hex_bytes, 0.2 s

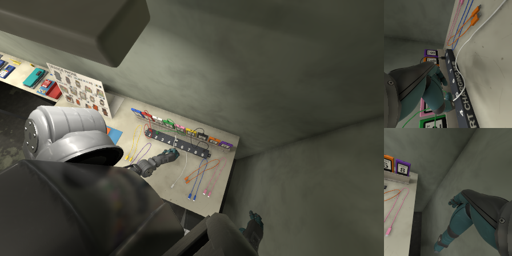R 231 715 -212, -1 100 -1, 80 1 60, 96, tips 15 -12 123, 21 106 124, 4 106 125, -13 107 122. L -131 894 143, 8 70 71, -100 3 8, 11, tips 17 -29 107, 18 -65 107, 7 -43 75, -10 -40 66. Base. Camera 972, 0 95 31, 100 0 0

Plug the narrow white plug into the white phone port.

8008008008008008000008008008008008008008008008008008008008C27F66E57A39A57DBE32800800800800800800800800800800800800800800800
